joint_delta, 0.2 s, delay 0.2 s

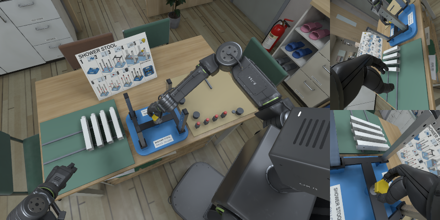R joints 104 23 -125 102 66 -51 84, 526 -56 874, -18 -2 -98, 98 13 -18, 32, tips 13 16 104, 20 61 105, 5 61 105, -8 34 48, -18 34 44. L joints 63 64 -49 78 101 -71 -74, 580 389 991, 33 11 -94, -28 96 1, 35, tips 13 -16 105, 20 -63 106, 5 -63 106, -8 -34 56, -18 -33 50. Torso joints 700. Base. Camera 254 223 1683, 28 -37 -88, -78 -63 2

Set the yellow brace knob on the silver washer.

R492494493506463492529485t501517496i499491498m500491497r500500500l500500500 Lt500500500r500500500l500500499 B500500500
